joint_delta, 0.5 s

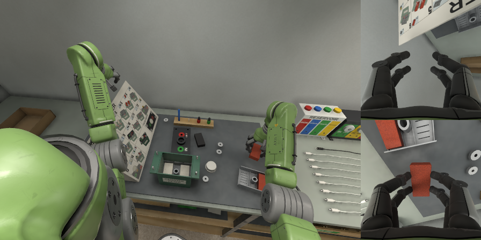R joints -10 32 25 50 128 137 50, 629 -100 900, 0 -1 -100, 3 100 -1, 36, tips 18 -26 146, 18 26 146, -18 26 146, -18 -26 146. L joints 45 2 81 49 143 114 81, 498 615 1135, 46 45 -77, -88 36 -31, 46, tips 18 31 147, 18 -31 147, -18 -31 147, -18 31 147. Torso joints 711. Base. Camera 105 38 1556, 60 31 -74, 46 -89 0

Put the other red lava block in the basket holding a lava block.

R464198724651371665326485t500517494i500476491m500475491r500525491 L499502498499500499501501t500500500i500500500m500500500r500500500 B500500500
